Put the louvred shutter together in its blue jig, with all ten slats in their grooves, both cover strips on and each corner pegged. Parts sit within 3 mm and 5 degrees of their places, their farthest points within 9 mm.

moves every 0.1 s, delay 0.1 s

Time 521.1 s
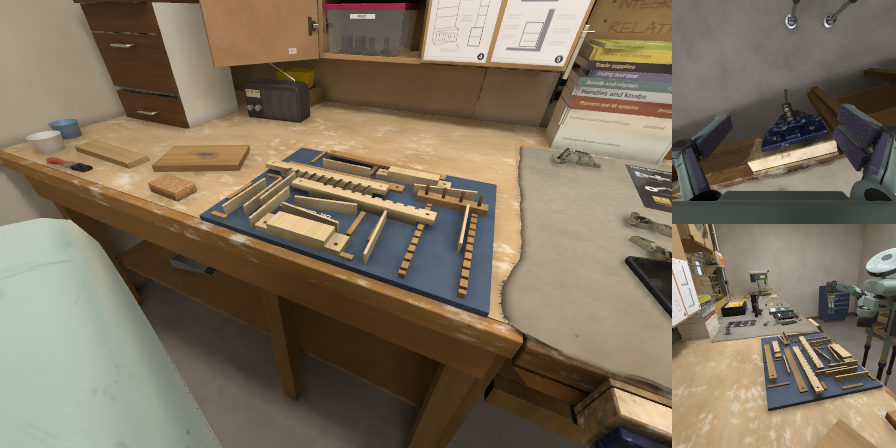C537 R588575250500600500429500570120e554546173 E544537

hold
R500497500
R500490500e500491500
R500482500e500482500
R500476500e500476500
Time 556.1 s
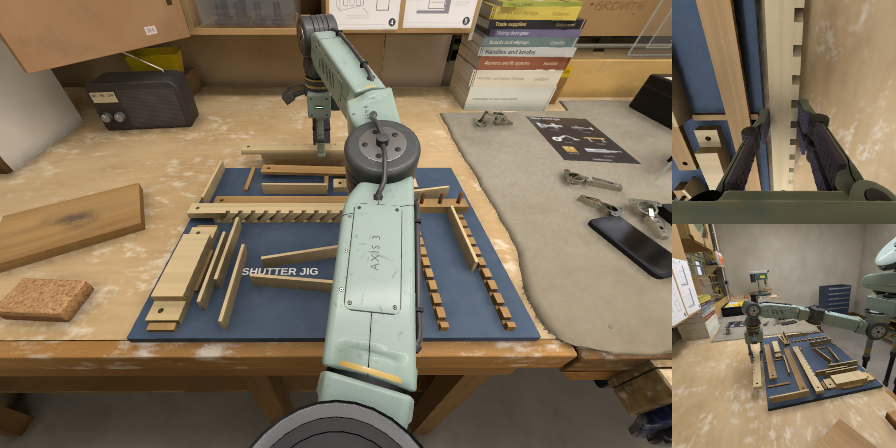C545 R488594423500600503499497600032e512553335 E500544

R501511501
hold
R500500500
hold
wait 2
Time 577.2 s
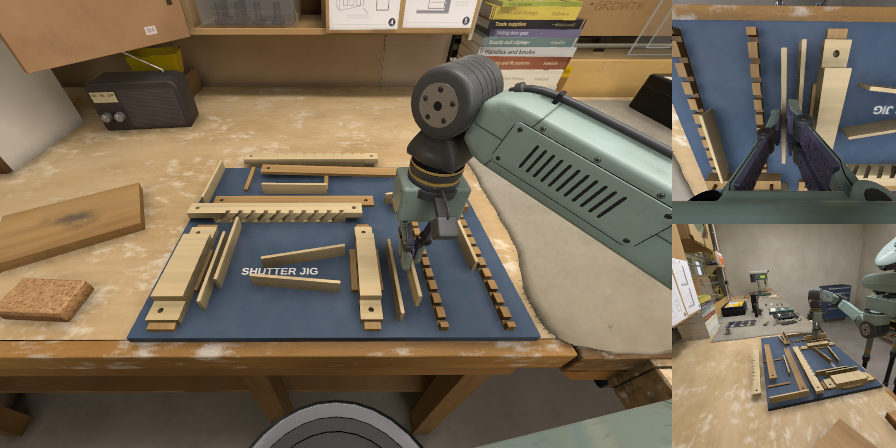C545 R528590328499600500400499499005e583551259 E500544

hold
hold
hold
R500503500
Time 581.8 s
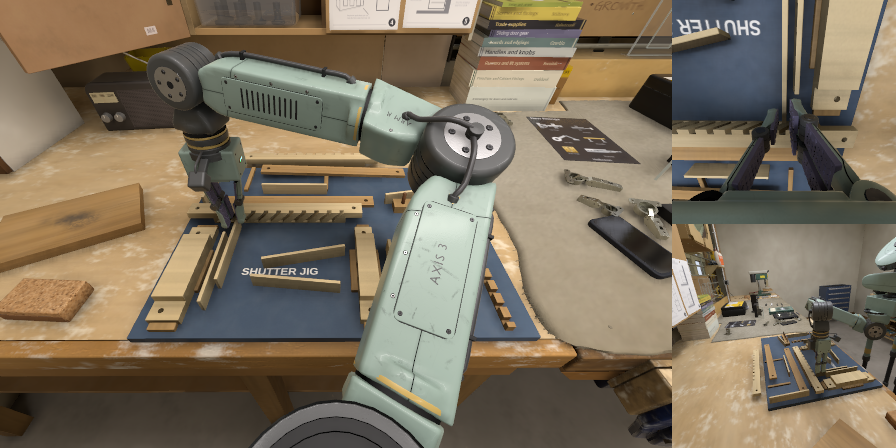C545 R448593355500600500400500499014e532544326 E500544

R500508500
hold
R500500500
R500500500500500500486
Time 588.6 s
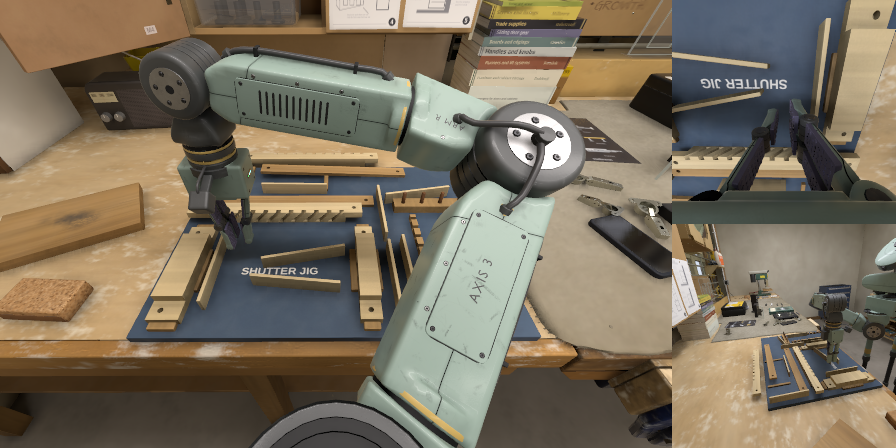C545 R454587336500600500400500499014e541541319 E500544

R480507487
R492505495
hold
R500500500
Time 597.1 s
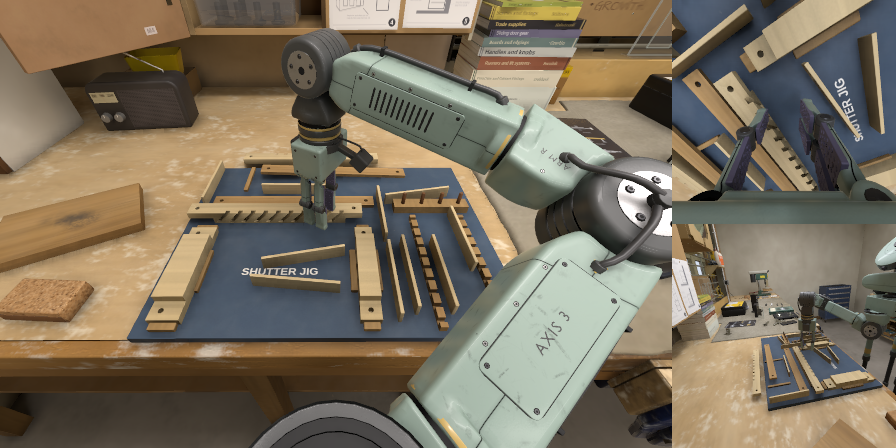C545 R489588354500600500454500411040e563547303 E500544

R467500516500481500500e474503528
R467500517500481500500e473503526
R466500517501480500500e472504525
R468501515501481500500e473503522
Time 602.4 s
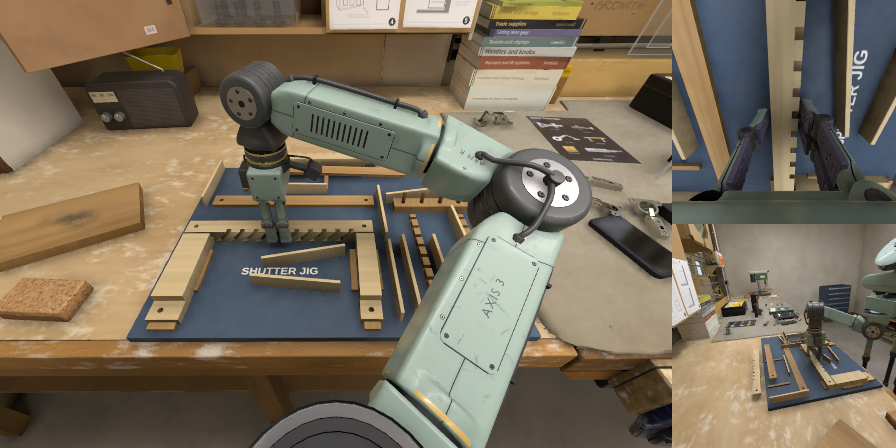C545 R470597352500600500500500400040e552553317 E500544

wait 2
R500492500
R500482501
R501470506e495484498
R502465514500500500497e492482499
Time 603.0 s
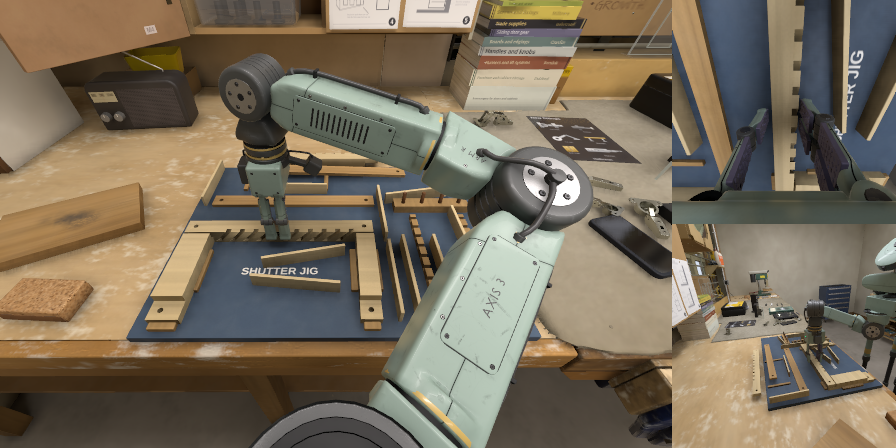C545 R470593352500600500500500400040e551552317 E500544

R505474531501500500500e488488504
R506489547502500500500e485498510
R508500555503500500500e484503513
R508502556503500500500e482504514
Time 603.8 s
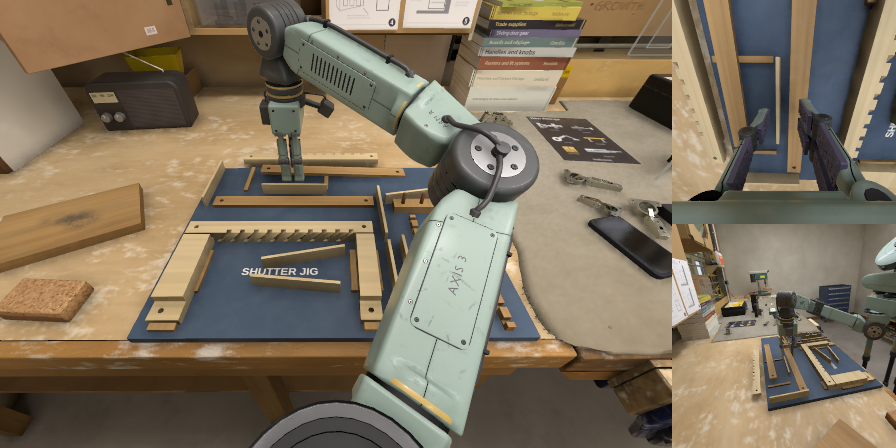C545 R475583386499600504500504400037e538549325 E500544

R508502557504500500500
R508503557
R507505552503500499500e454502514
R506507547503500499500e449502512
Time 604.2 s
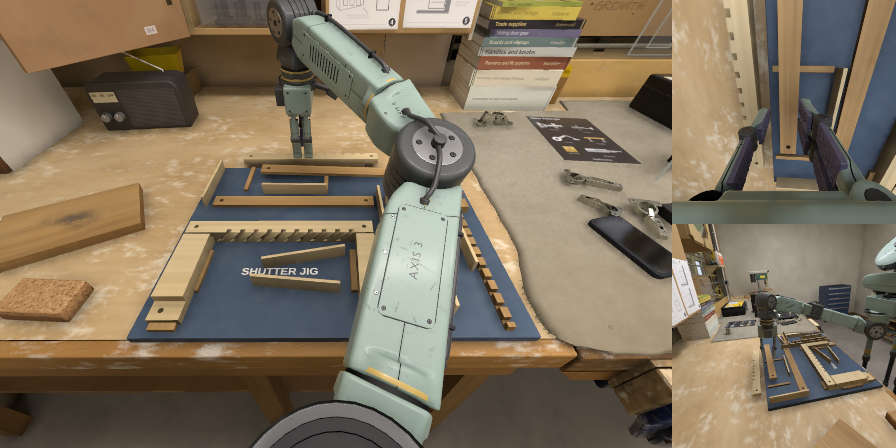C545 R479583409499600507500507400037e523551332 E500544

R505511533502501499500e459505509
R503516516500501499500e478508506
R501514506500500499500
hold
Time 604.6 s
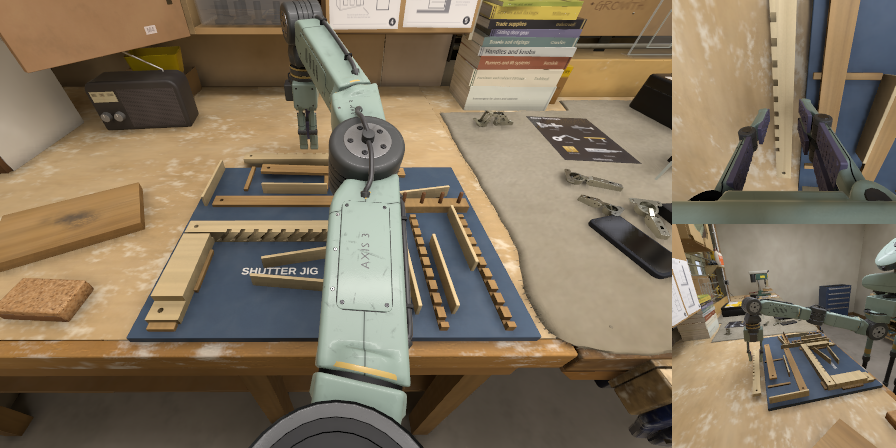C545 R481588423500600507500507400037e506553336 E500544

R500502501
R500500500500500500500
hold
R500500500500500500503
R500506500499500500500
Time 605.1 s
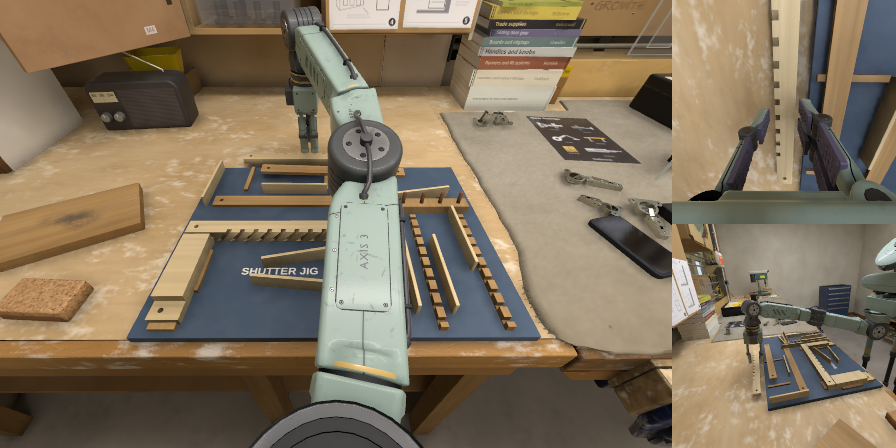C545 R481589423500600507500507400037e506553336 E500544

R500513501498500500500
R499518501497500500500
R499519501
R500517500499500500500
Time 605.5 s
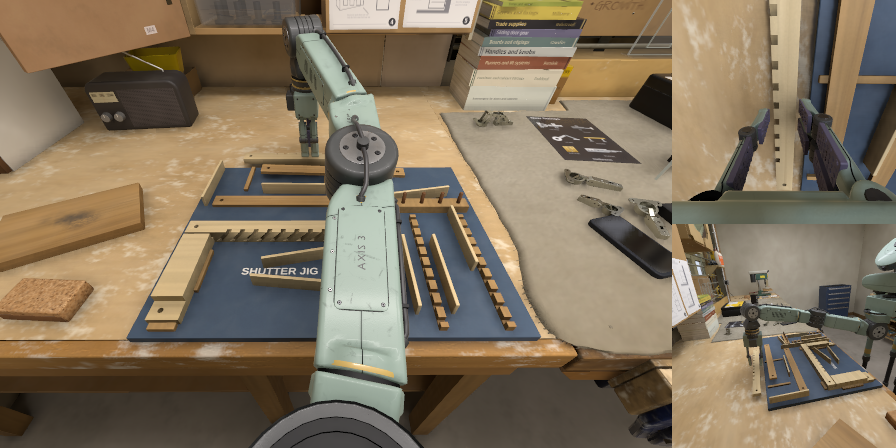C545 R481594424500600505500505400037e505556337 E500544

R501515500
R500509500
hold
hold
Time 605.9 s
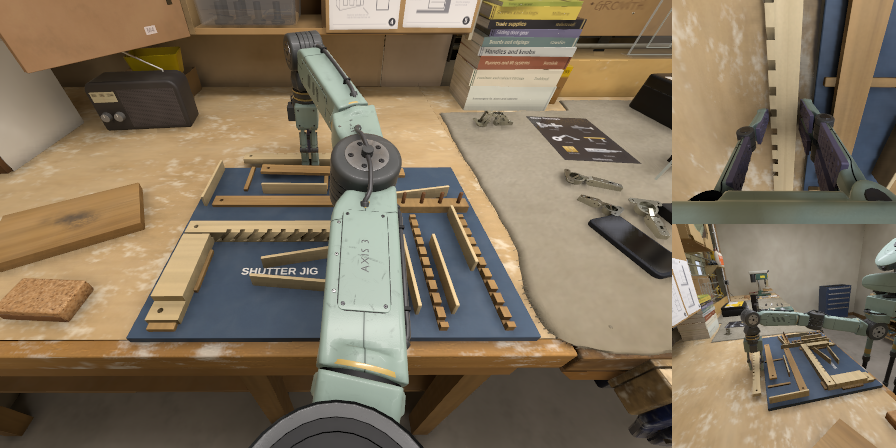C545 R480600424500600504500504400040e507559337 E500544

R500500500500500500479
hold
hold
hold
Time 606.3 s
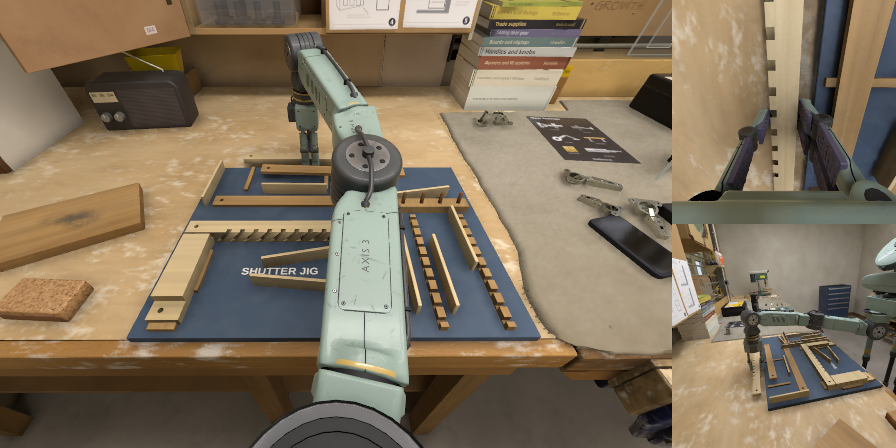C545 R480600424500600504500504400033e507559337 E500544

hold
hold
hold
hold
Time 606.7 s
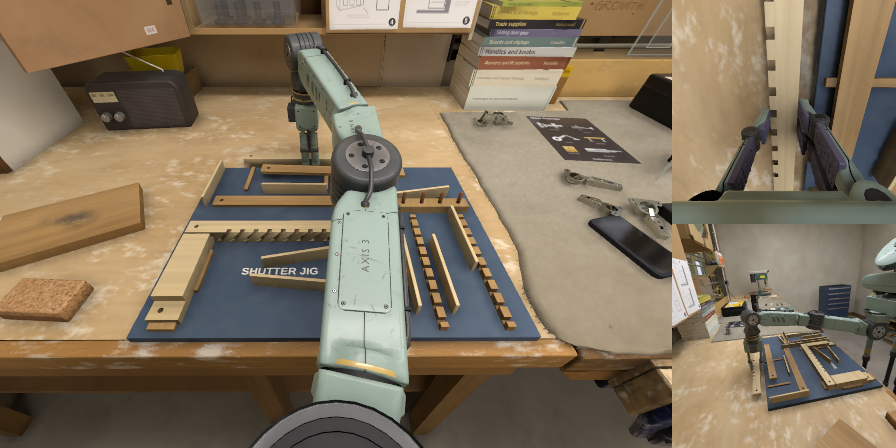C545 R480600424500600504500504400032e507559337 E500544

R500492500501500500500
R500481500502500500500
R500464496504500500500
R499453490506500500500e517474491
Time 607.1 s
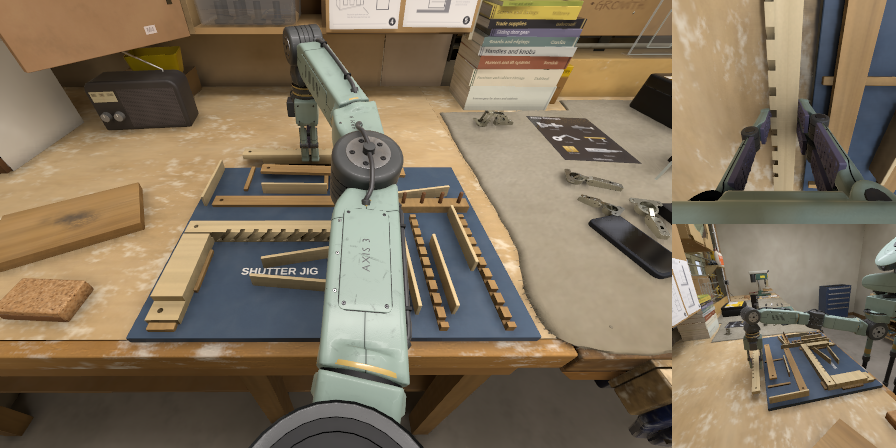C545 R481595423500600505500505400032e507557337 E500544

R498453477505500500500
R497463463503500500500
R496478451
R495490445499500501500e547492481
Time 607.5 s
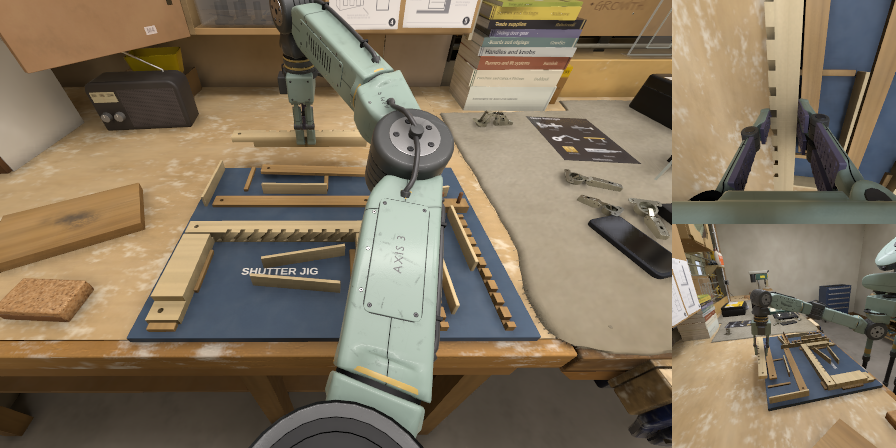C545 R479578413500599513500513401032e519548332 E500544

R495497442497500501500e542495480
R495500442496500501500e534496482
R494500442496499501500e530499483
R494500442e527498483
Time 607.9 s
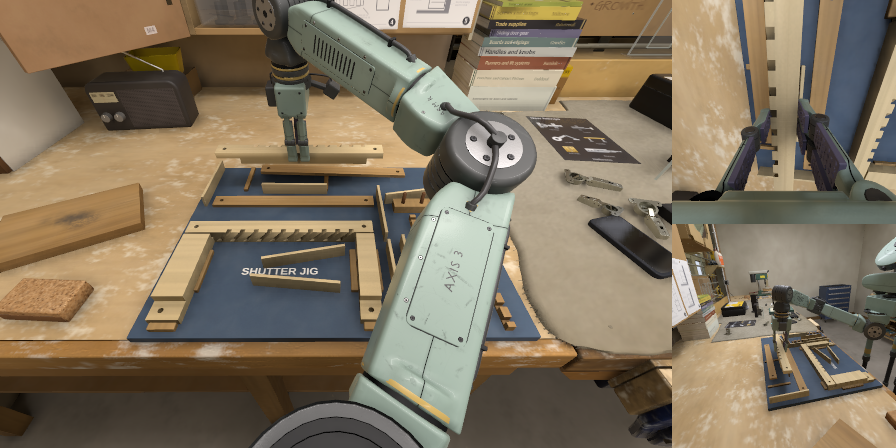C545 R477577389500599511500511401032e537546324 E500544

R495499441497500501500e525498483
R495499442496500501500e521498484
R494499441496500501500e519498484
R494500442e516497485
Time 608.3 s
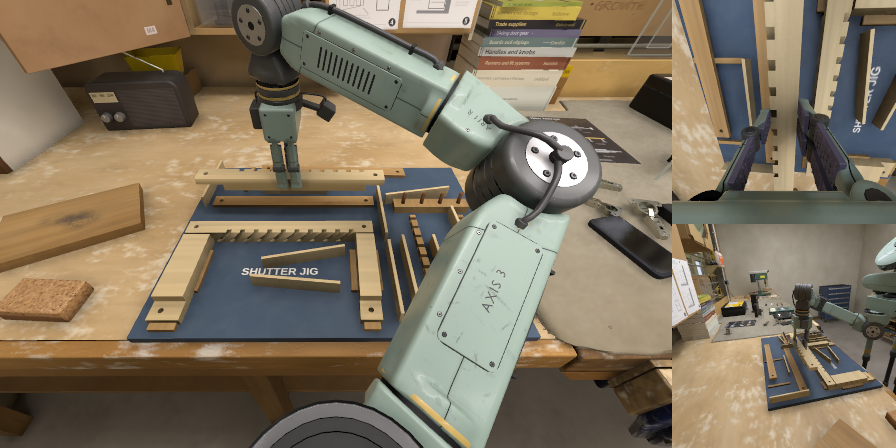C545 R475577365499600508500508400032e548545316 E500544

R494499443497500501500e515497486
R494499442496500501500e513497487
R494499443e511496487
R494500442497499500500e509495488
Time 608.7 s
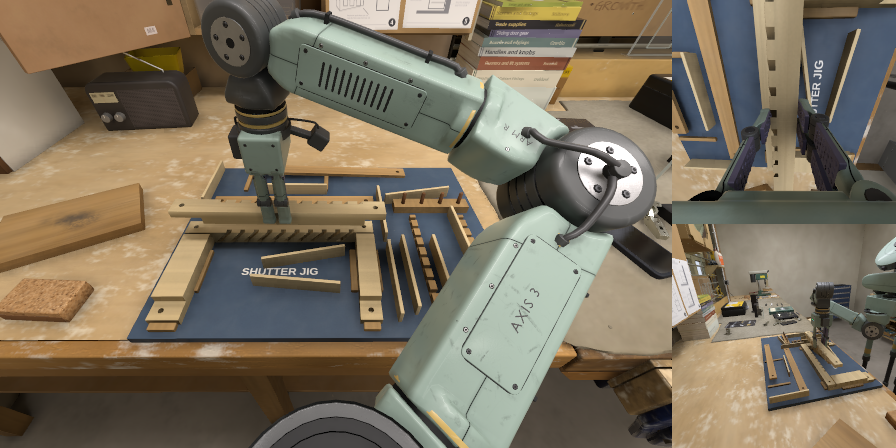C545 R473577342498600505500505400032e555543310 E500544

R494501442497499501500e508496489
R494504443496500501500e507496490
R495514449e507500492
R496524457e506504496
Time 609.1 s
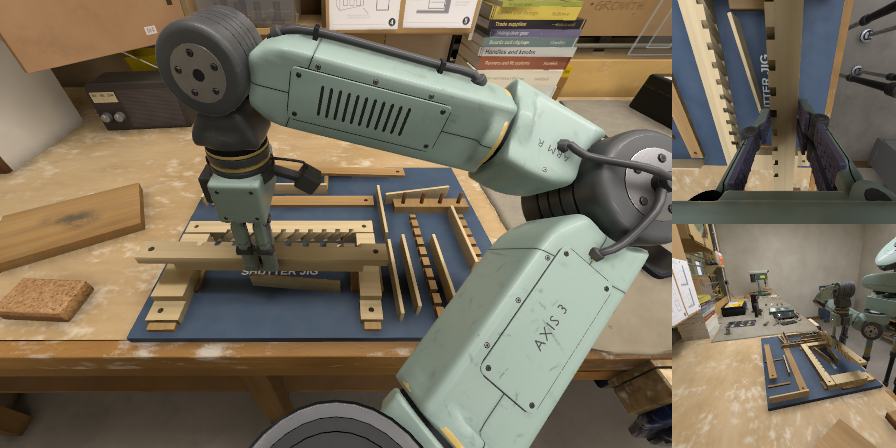C545 R471579318498600502500502400032e558541305 E500544

R497527474498499501500e505508500
R498522488
R499512498
hold
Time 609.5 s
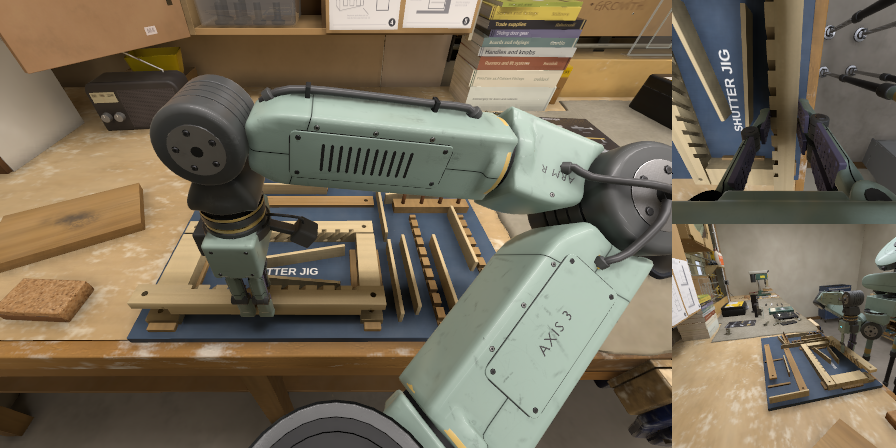C545 R470589309497600500501500400032e560543304 E500544

hold
hold
R500503500
R500507499
R500509499
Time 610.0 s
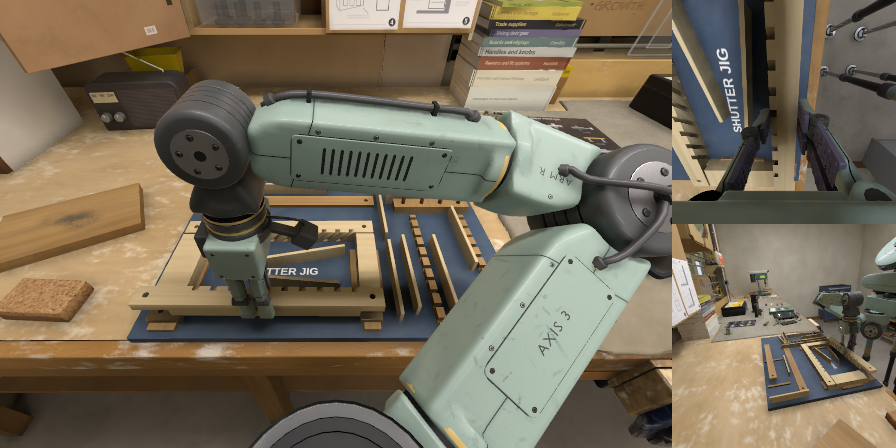C545 R470590309497600500501500400032e561544304 E500544

R500507500
R501504500
R502502500
R502502500
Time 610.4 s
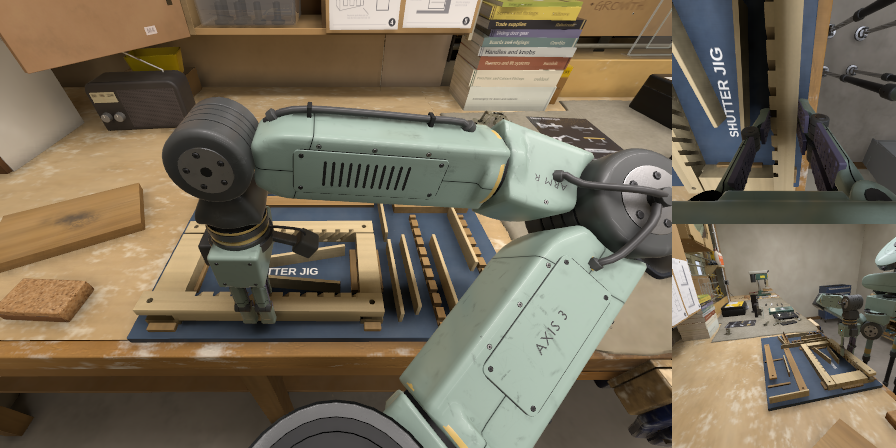C545 R470593309497600500501500400032e561546305 E500544

R501504500500501499500
R500506500
R499507500500500498500
R499506501
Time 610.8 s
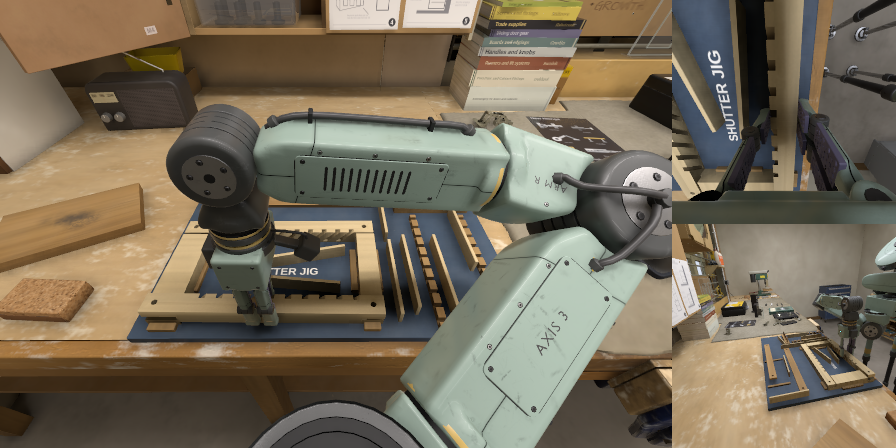C545 R471595309498600500500500400032e561546305 E500544

hold
R500500501
R500500501
hold
hold
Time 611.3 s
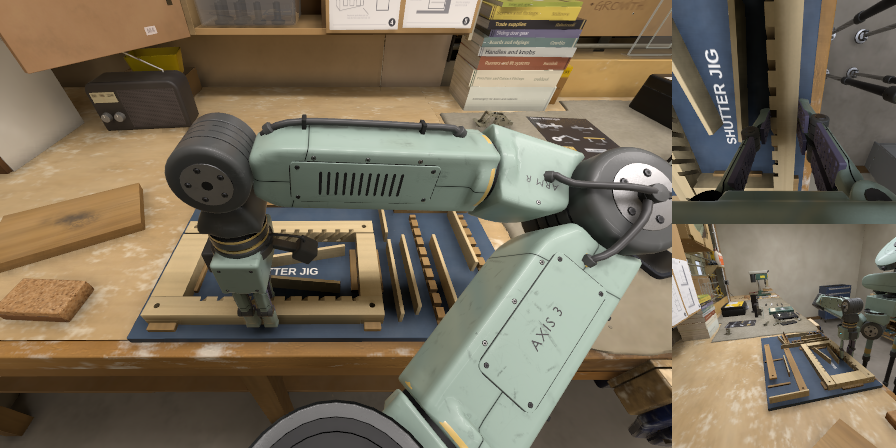C545 R470596309499600500500500400032e560546306 E500544

R500500500500500500510
R500500500500500500508
hold
hold
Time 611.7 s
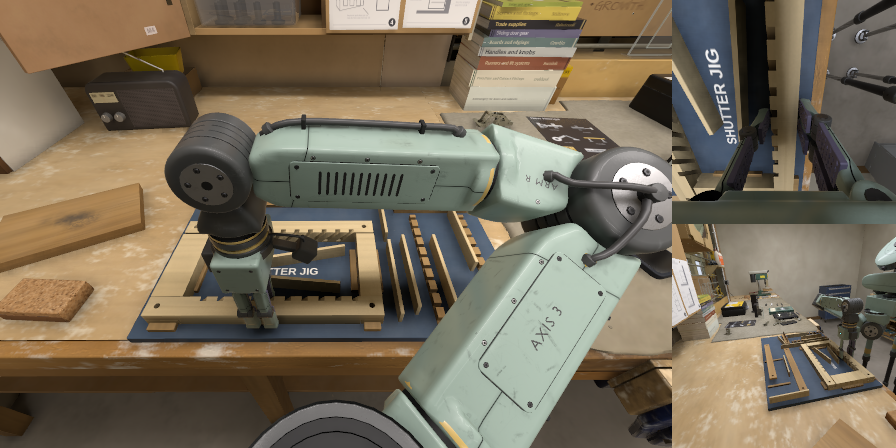C545 R470596309499600500500500400039e560546306 E500544

hold
hold
R500493500
R501484502e500492495
R506472508500502500500
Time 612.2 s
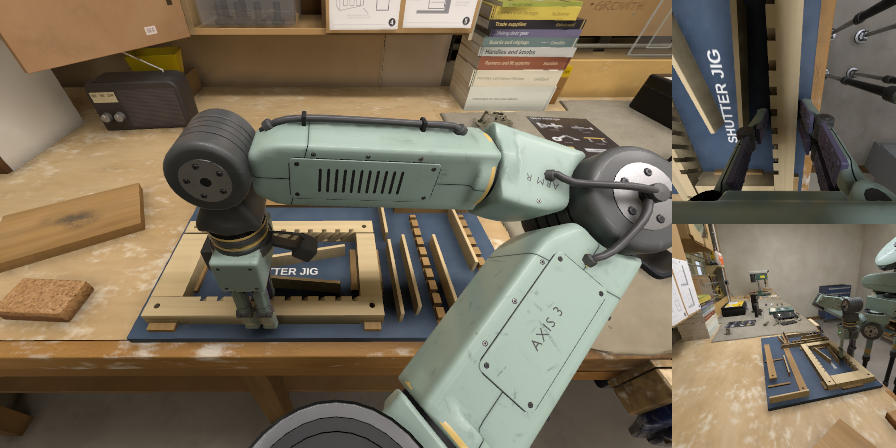C545 R470594309499600500500500400040e560546305 E500544

R513468516500504500474
R521480526500506500500
R525499530500507499500
R519512523499505499500
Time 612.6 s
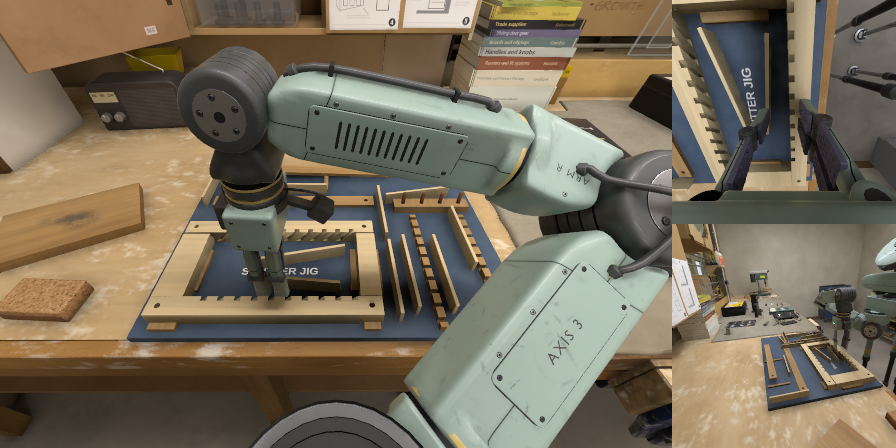C545 R477585317499600500494500400033e563544302 E500544

R509516511500503499500e507507496
R503512503
hold
hold
